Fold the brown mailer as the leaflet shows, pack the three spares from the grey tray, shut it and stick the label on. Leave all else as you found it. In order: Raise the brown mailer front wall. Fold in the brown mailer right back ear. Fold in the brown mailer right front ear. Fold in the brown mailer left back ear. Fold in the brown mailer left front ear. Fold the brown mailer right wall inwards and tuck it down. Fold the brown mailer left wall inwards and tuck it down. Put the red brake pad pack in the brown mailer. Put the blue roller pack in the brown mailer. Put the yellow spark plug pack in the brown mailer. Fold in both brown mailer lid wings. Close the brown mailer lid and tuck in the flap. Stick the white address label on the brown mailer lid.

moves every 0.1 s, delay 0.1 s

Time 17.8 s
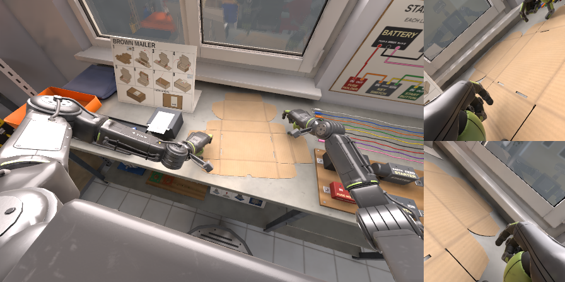C555 R588644371494594534482466592042t515508617i515585618m506544575r490540566l478540560e596603260 L493646340512597521452524415042t517492618i515415618m506456574r490460566l478461560e407571316 E516554

R496500473 L487500505
R496500474 L488500505e493493497
R496500476 L490499505t498501500e493494497
R496500479t500499501 L491499504e493497496
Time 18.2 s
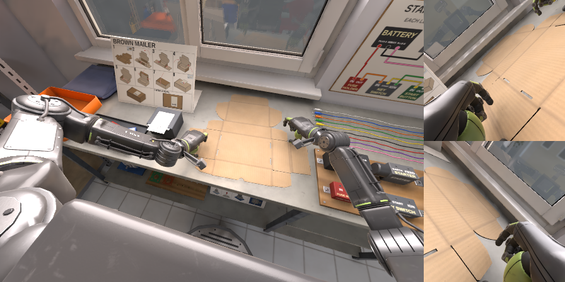C555 R586644360494594534482466592042t515507617i515585618m506544575r490540566l478540560e600607249 L488646342512597521452524416041t515492618i515415618m506456574r490460566l478461560e403569314 E516554

R497500485e506501488 L494499502
R498501490 L496499501
R499501494 Lt499501499
hold
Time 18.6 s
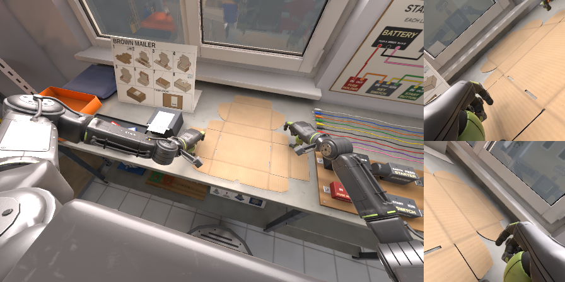C555 R585643355494594534482466592040t515510618i515585618m506544575r490540566l478539560e603608242 L486646344512597521453524415042t514492618i515415618m506456574r490460566l478461560e401568313 E516554

Rt501496500
Lt501500500
hold
hold
Rt501496500
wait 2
R497484497499500500500t501507492i501490489 L503482500499504501500t501505506i500489507
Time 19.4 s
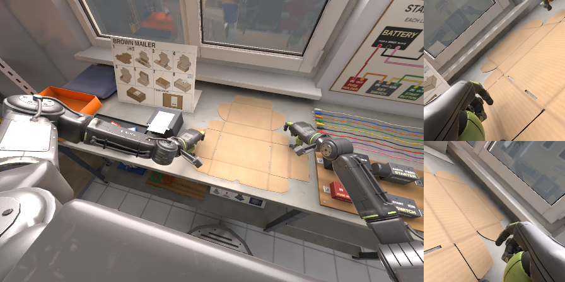C555 R585644355494594534482466592041t515509617i515585618m506544575r490540566l478539560e603608242 L486646343512597521452524415042t514492617i515415618m506456574r490460566l478461560e400568313 E516554

R493470493499499500500t500508496i500495499m500500499 L507468502499509502500t500519506i500482506
R483476484499496499500t500515497i501488498m500500497r500501498l501500498 L514476506499513503500t495517505
R471493474497494499500t501521494i502482495r500500497 L520492510498516503500t499512501i500491500e514483513
R465501471496494499500t500499494i500501492m500500501r500500501l500499500 L524498513498518503500t501504499e521482517
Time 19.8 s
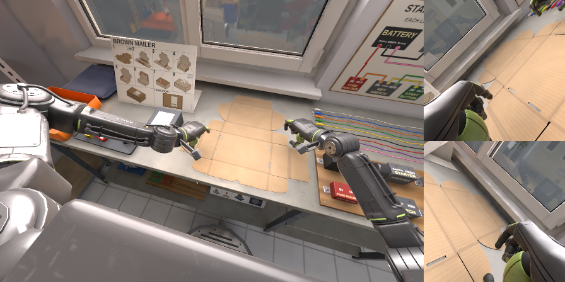C555 R579636349494595531478468592025t516520613i516575615m506544573r490540565l479540559e605607241 L490638346512598518439521423068t512510623i515397624m506456574r490460566l478461560e400562314 E516554

R465502471496494498500i499508494 L525499514498518504500t503502500
R465501471496494498500t500490498i499509498m500500502l500500501 L525499514498518504500
R466501471496494499500t500498499 L524499512498518503500t501501500
R465501470496494499500 L525499512498519503500
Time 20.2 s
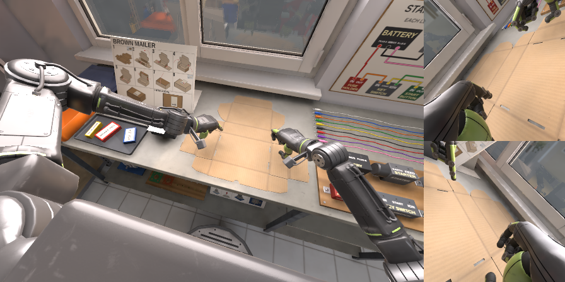C555 R563637337493597525469474592028t516518607i516576607m506544574r490540566l478539559e604609235 L501638351510599511419515443071t515512623i515396624m506456574r490460566l478461560e411554321 E516554

R465501470496494499500 L525499513498518503500
R465501471496494499500 L525499513499518503500
R466501472496494499500 L525498513499517503500
R475500479497495499500 L519496510499512502500e540485504
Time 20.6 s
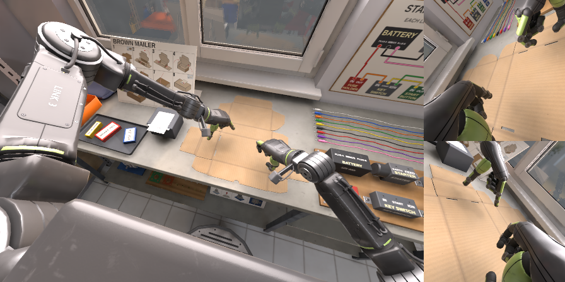C555 R548638324493598518461480590026t516519606i516576607m506544574r490540566l478539559e601613232 L512639357508599506406510467071t515512623i515396624m506456574r490460566l478461560e431541328 E516554

R485500487498497499500 L511497505499508501500e516501502
R488500490 L506500503499507501500e508507502
R489500491499498500500 L506500503499505501500e508504501
R489499491499498500500 L507499503500505501500e508504501
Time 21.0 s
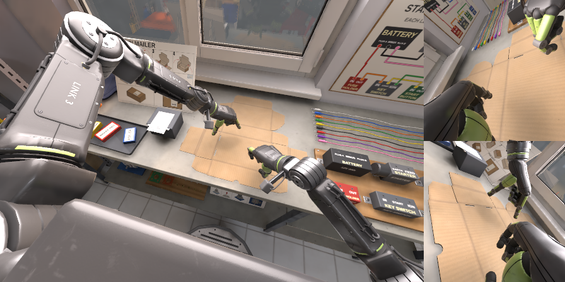C555 R540638318493599516457483589026t516519606i516576607m506544574r490540566l478539559e599615232 L517638360506600504402507479071t515512623i515396624m506456574r490460566l478461560e442538329 E516554

R490499491499498499500 L508499503500505501500
R486500488498497499500 L510499505499507502500
R476501480497496499500 L517499508499513502500
R471506475497495499500 L522503511499516503500e526524502
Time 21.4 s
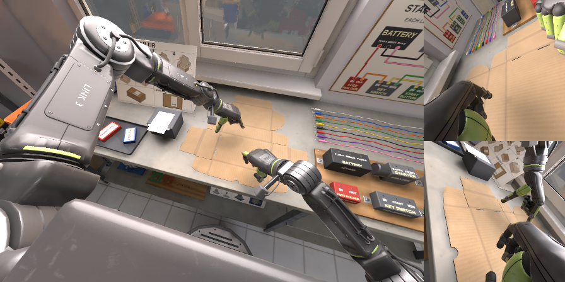C555 R534639313494599513453486587026t516519606i516576607m506544574r490540566l478539559e597616232 L521638362504600502401504490071t515512623i515396624m506456574r490460566l478461560e447540329 E516554

R476517480498496499500 L522513511499515503500e525538501
R484524487498498499500 L516521509499512502500e523543498
R493525494 L507525504499506501500e514538497
R499519498 L501521501e504527497
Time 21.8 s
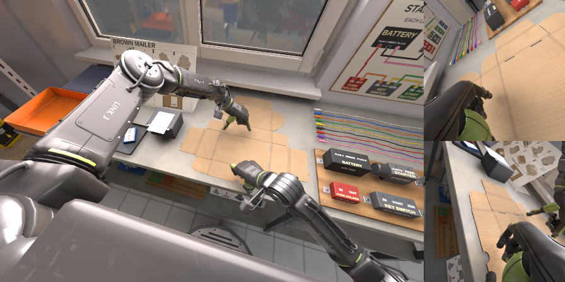C555 R525647306495599509449490585026t516519606i516576607m506544574r490540566l478539559e592619229 L529645366500600499401500511071t515512623i515396624m506456574r490460566l478461560e458554329 E516554

R500509499 L499510500e500513498
R500503499
Li500498499
Rt502498501
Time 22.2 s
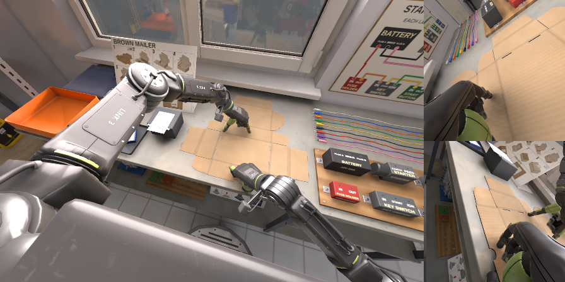C555 R525650306495599509449490585025t515520606i516576607m506544574r490540566l478539559e591620229 L530648367500600499401500511073t515514623i515396624m506456574r490460566l478461560e460561329 E516554

R500502501 Lt500498501i500497499
R500502504t502498501
R501501507 Li500496499
R502501509 Lt500497501
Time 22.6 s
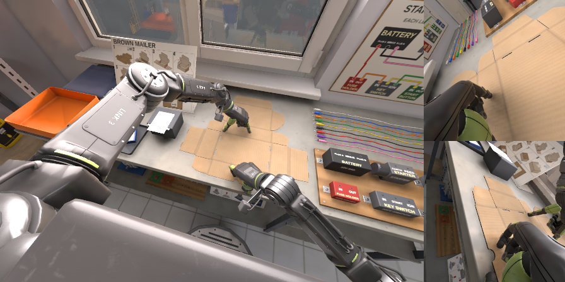C555 R525650307495600509449490585027t517518607i516576607m506544574r490540566l478539559e591620229 L530648367500600499401500511073t515513623i515395624m506456574r490460566l478461560e460561329 E516554

R502502509
R502501507 Li500497499
R502500504
R502495503t498501500 Lt499497501i500497499
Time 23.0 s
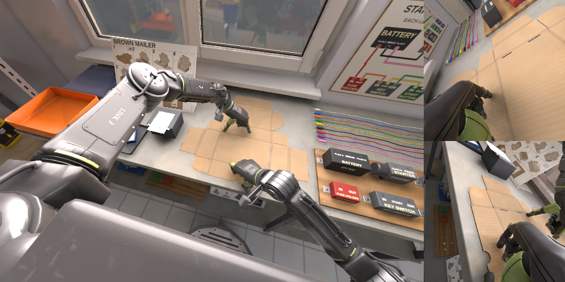C555 R526649310495600508449490585028t519517607i516576607m506544574r490540566l478539559e591620232 L530648367500600499401500511073t515513623i515395624m506456574r490460566l478461560e460560329 E516554

R502488503 Li500497499
R501479503t497502499
R501473504t497502499
R501468507t496503499 L498505498t500496501
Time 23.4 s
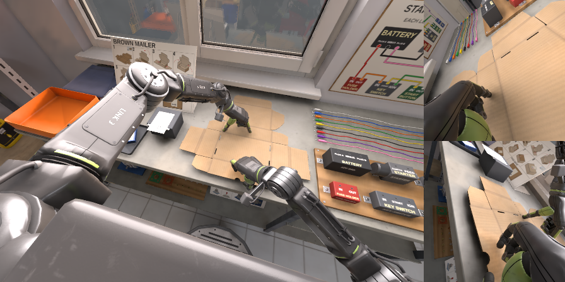C555 R526644310495600508449490585028t518517607i516576607m506544574r490540566l478539559e591619233 L530648367499600499401499510073t515513623i515393623m506456574r490460566l478461560e460560329 E516554

R502464510 Li501499500
R504462513 Lt500496501
R504463514t500500499 Li501500500
R504464516t502499500 Li501501500
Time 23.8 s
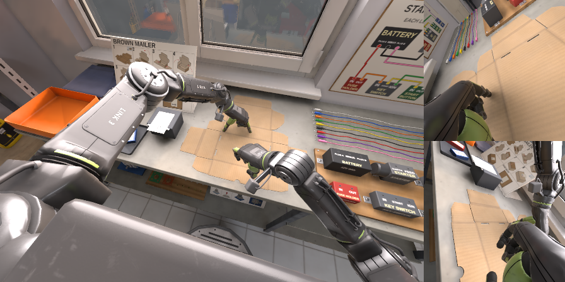C555 R528629315495599509449490586025t514519606i516576607m506544574r490540566l478539559e592616242 L530648367499600499401499510074t515513623i515392623m506456574r490460566l478461560e460560329 E516554

R505466517
R505470517 Li501501501
R504477515 Li501502501
R501487509 Lt499495501
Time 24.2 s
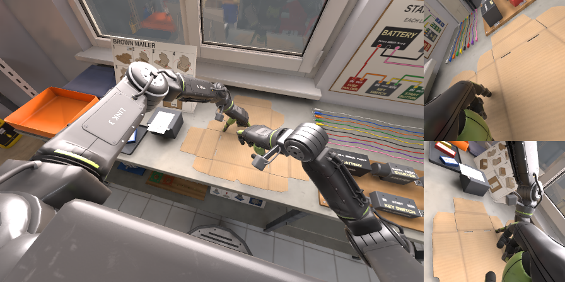C555 R530615322495599509449490585026t516519606i516576607m506544574r490540566l478539559e592611254 L530648367499600500401499510074t515513623i515392623m506456574r490460566l478461560e460560329 E516554

R500499500 Lt499495502
R497513489 Li500503501
R495524482 Lt499494502
R494530481
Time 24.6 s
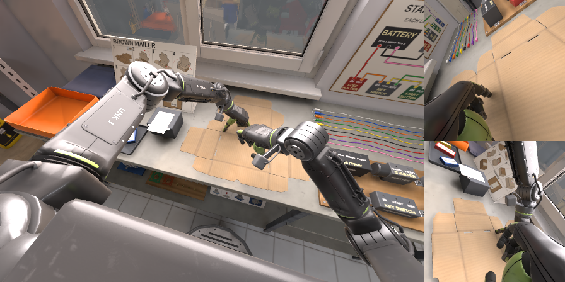C555 R529618320495599509449490585026t516519606i516576607m506544574r490540566l478539559e592611254 L530648367499600500401499510074t515513623i515393623m506456574r490460566l478461560e460560329 E516554

R494533482 Li501504501
R495534483
R496533486 Lt500494501
R497529490 Li501505502
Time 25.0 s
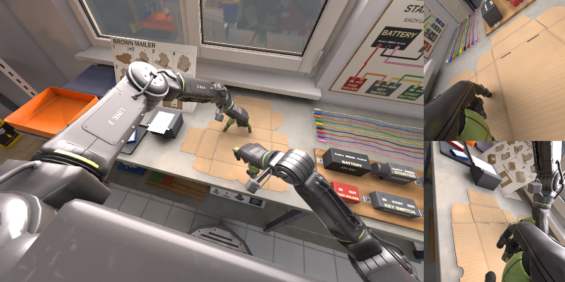C555 R527632313495599509449490585026t516519606i516576607m506544574r490540566l478539559e592616242 L530648367499600500401499510073t515513623i515394623m506456574r490460566l478461560e460560329 E516554

R497523493 Li501507502
R498517495 Lt500493502i501509503
R499510496 Li501511503
R498504494 Lt500494501i501512503
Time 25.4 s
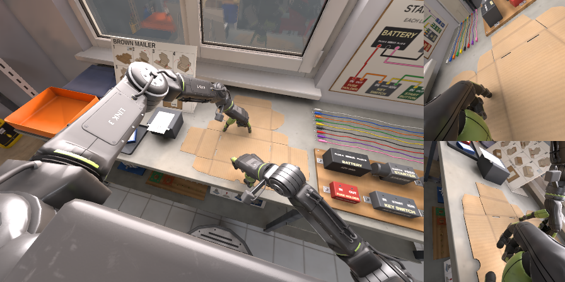C555 R526642310495599509449490585026t516519606i516576607m506544574r490540566l478539559e592619235 L530648367500600500401500510073t515513622i515395623m506456574r490460566l478461560e460560329 E516554

R498501493 Lt499494501i501512503
R498499493 Lt499494501i501513504
R498498494
hold
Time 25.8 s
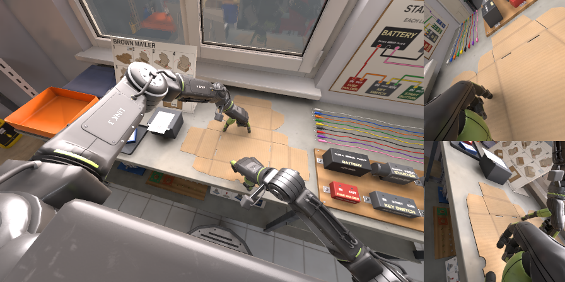C555 R526642308495599509449490585026t516519606i516576607m506544574r490540566l478539559e592619232 L530648367500600499401500510071t515512622i516398625m506456574r490460566l478461560e460560329 E516554

Li500511502
Li500510502
Li500508502
hold
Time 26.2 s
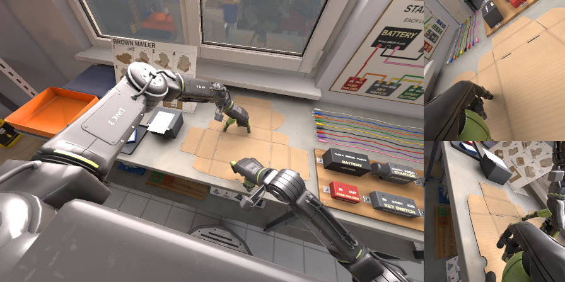C555 R525642307495599509449490585026t516519606i516576607m506544574r490540566l478539559e592619232 L530648367500600499401501510070t515512622i515399625m506456574r490460566l478461560e460560329 E516554

hold
R498500500
Li501507501
hold
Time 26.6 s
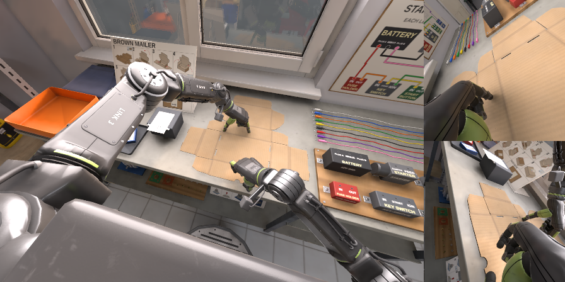C555 R525642307495599509449490585026t516519606i516576607m506544574r490540566l478539559e591619232 L530648367500600499401500510069t515512623i515399625m506456574r490460566l478461560e460560329 E516554

Lt500496501i501506501
hold
Li500508502
hold
Li500509502
R501503499 Li500510502
R502511498500499500500
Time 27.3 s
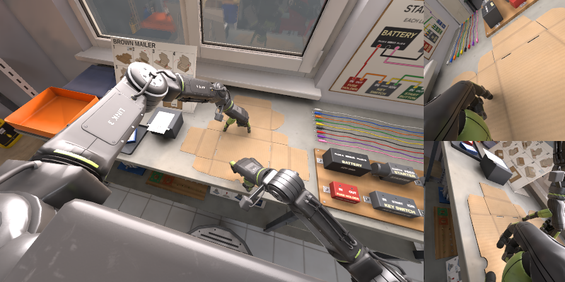C555 R525643307495599509449490585026t516519606i516576607m506544574r490540566l478539559e591619232 L530648367500600499401501510070t515512623i515399625m506456574r490460566l478461560e460560329 E516554

R502516498
R501516499
R500513499 Li501510502
R499508499
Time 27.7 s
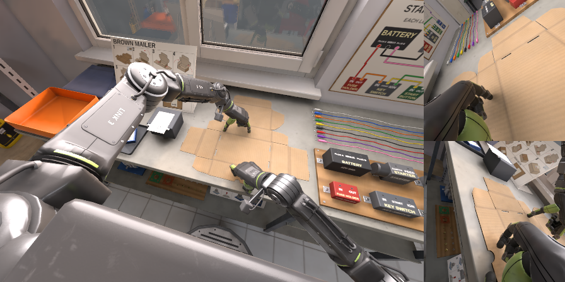C555 R526649307495599509448490585026t516519606i516576607m506544574r490540566l478539559e592620229 L530648367501600499401501511070t515512623i515399625m506456574r490460566l478461560e460560329 E516554

hold
R500504500
hold
R500504500
Lt501496500
hold
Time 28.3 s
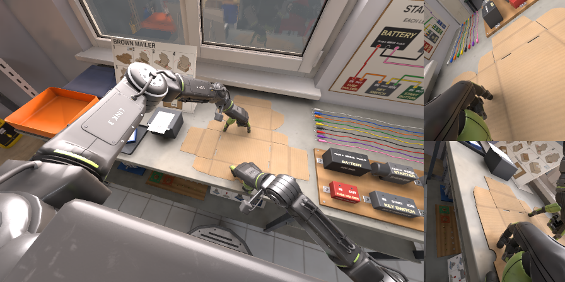C555 R526650307495599509448490585026t516519606i516576607m506544574r490540566l478539559e592620229 L530648367501600499401501510069t515512623i515399625m506456574r490460566l478461560e460560329 E516554

Lt501496501
hold
Rt501499501
Li501509502
hold
Lt501496501
hold
R500503501
R501502504
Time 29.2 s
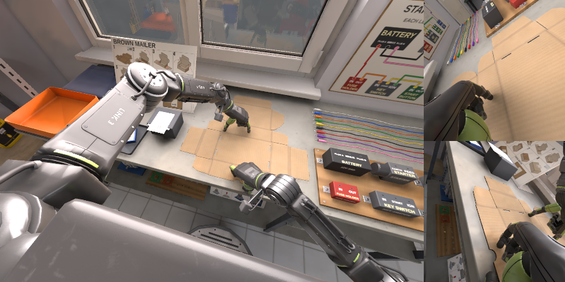C555 R526650307495599509448490585026t516519606i516576607m506544574r490540566l478539559e592620229 L530648367501600499401501510069t515512623i515400625m506456574r490460566l478461560e460560329 E516554

R502501507 Lt502496500
R502501510
R502501509
R502501506t499500501 Lt502496501
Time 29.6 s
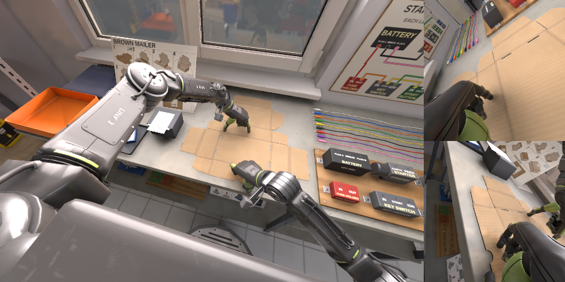C555 R527650309495600508448490585027t518518606i516576607m506544574r490540566l478539559e592620231 L530648367501600500401501510069t515512622i516399625m506456574r490460566l478461560e460560329 E516554

R501499504t498500501
R501495503t496501500
R501488503
R501480504t496502499
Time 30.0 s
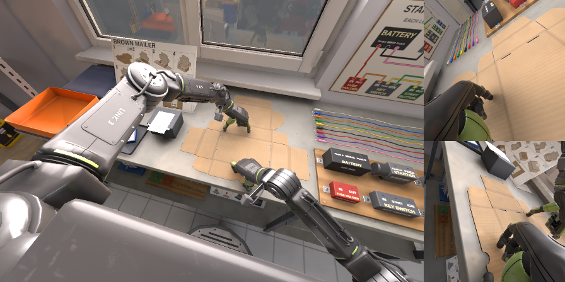C555 R527649310495600508448490585028t519517608i516576607m506544574r490540566l478539559e592619232 L530648367501600500401501510069t515512622i515400625m506456574r490460566l478461560e460560329 E516554

R501473505t496503499 Lt501496501
R501467507t495503498
R502464511t495504498 Lt501497501
R503462514
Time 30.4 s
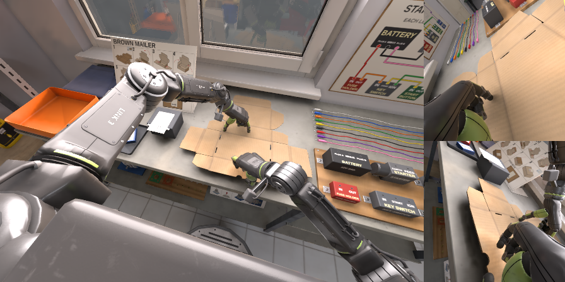C555 R527639312495599508448490585029t518516608i516576607m506544574r490540566l478539559e593618237 L530648367501600500401501510068t515511623i515400625m506456574r490460566l478461560e460560329 E516554

R504461517
R505463520t495505497 Li502508502
R506463524
R508460532t495506497 Li503508502
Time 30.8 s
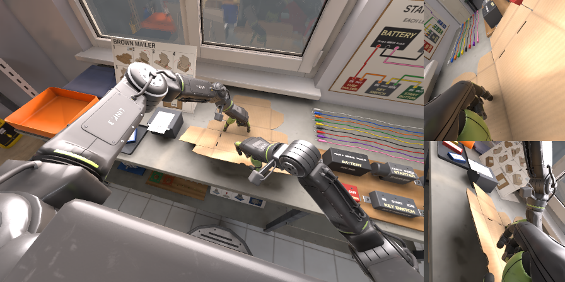C555 R529623317495599508448490585028t518516607i516576607m506544574r490540566l478539559e593613248 L530648367501600500401501510068t515511623i514401625m506456574r490460566l478461560e460560330 E516554

R508464532
R505479521
R501497506
R497513491
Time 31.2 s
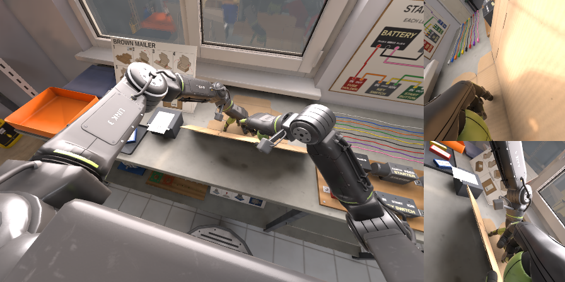C555 R532609327495600509448490585024t515520605i516576607m506544574r490540566l478539559e592606261 L530648367501600500400501510068t515511623i515401625m506456574r490460566l478461560e460560329 E516554

R494524482t498501500 Lt502497500
R493531479t499501500
R494533481t499500500
R495532485 Lt503497501
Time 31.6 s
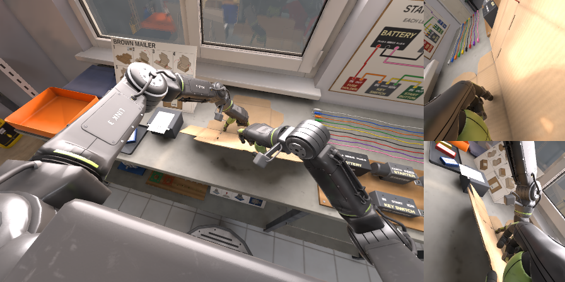C554 R530617321495599509448490585025t516520606i516576607m506544574r490540566l478539559e593611254 L530648368501600500400501510068t515511622i515401625m506456574r490460566l478461560e459560330 E516554

R496531488t498500500 Lt503497501i503508502
R496530489t499500500
R497529490
R497527492t499501500
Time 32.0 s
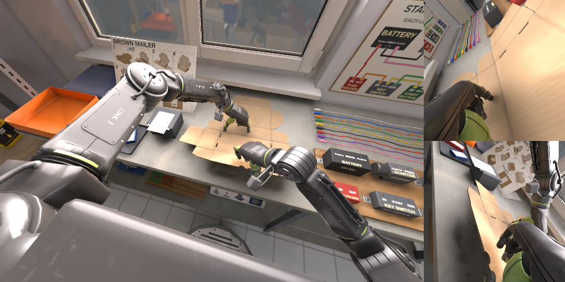C555 R528631314495599509448490585026t517519606i516576607m506544574r490540566l478539559e593616242 L530648368501600500401501510068t515511622i516401626m506456574r490460566l478461560e459560329 E516554

R498524493
R499517495t500501500
R499510496t499501500 L498507496
R498505495 Li501508501
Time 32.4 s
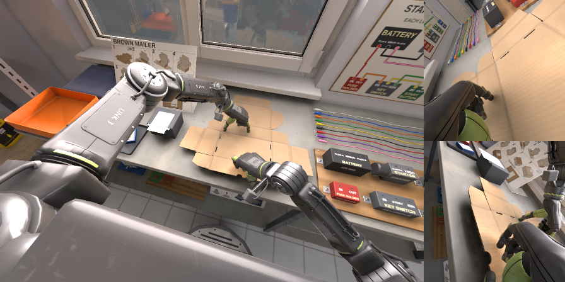C555 R527641311495599509448490585026t517519606i516576607m506544574r490540566l478539559e593618235 L530648367501600500401501510067t516511623i516401626m506456574r490460566l478461560e459560329 E516554

R497501493
R497499492t500499500
R498499494 Li501508502
R499499497
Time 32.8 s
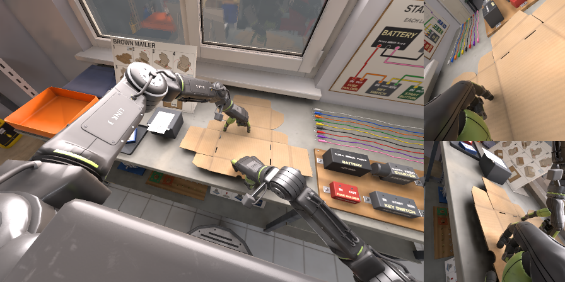C555 R526642308495599509448490585025t516519606i516576607m506544574r490540566l478539559e593619233 L530648367501600500401501510068t516511623i516401625m506456574r490460566l478461560e460560329 E516554

Lt501497500
Li500508502
hold
hold
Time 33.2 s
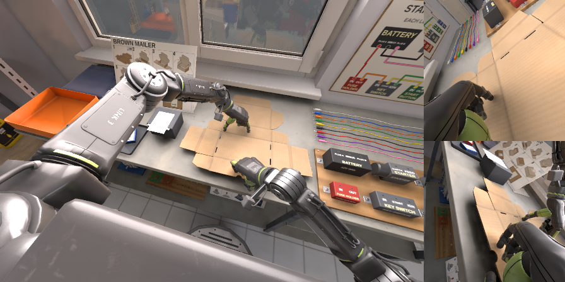C555 R526642308495599509448490585026t516518606i516576607m506544574r490540566l478539559e593619232 L530648367501600500401501510068t515511622i516401626m506456574r490460566l478461560e460560329 E516554

Li501507501
Lt502497500
Li501506501
Lt503497501
L498507497500500501500i501507502
hold
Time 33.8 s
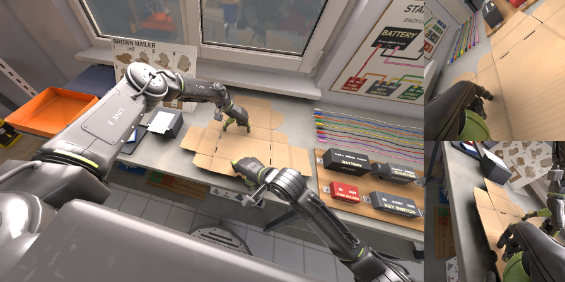C555 R526642308495599509448490585026t516518606i516576607m506544574r490540566l478539559e593619232 L530648367501600500401501510068t515511622i515401625m506456574r490460566l478461560e460560329 E516554

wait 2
Lt503498500
Li501506501
R500499500501501501500t499495503i499505503
R501500502504505502500 Li501505501
R501502503507510503500t499495505i499506506
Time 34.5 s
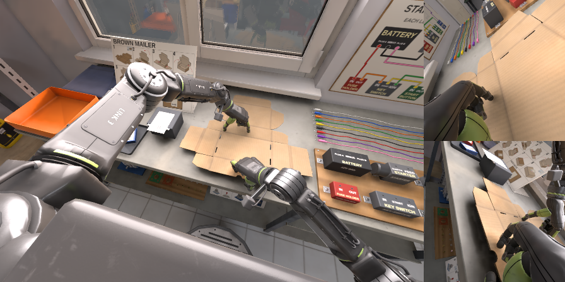C555 R526642308494599509449489585028t516518607i516576608m506544574r490540566l478539559e593619232 L530648367501600500401501511067t516511622i516401626m506456574r490460566l478461560e460560329 E516554

R501504502508513504500t499496505
R502505501508514504500t500496506i500505507
R502505501508514503500t500497505i500504506
R502503502507514502500i500503505
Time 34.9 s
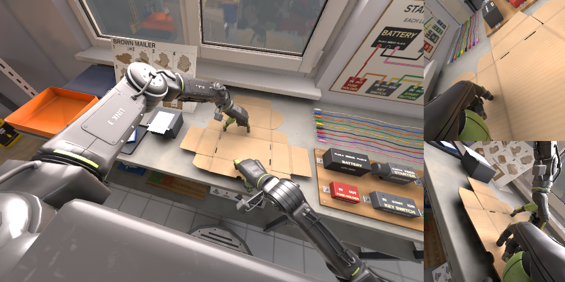C555 R527644310492597521466477591038t515511613i515583615m506544574r490540566l478539559e588622223 L530648367501600500401501511067t516511622i516401625m506456574r490460566l478461560e460560329 E516554

R503500504505514501500t500499502
R504498506503513500500t500499501
R504498509501509499500i500499499 Li500506501
R504499511500506499500 L497504495
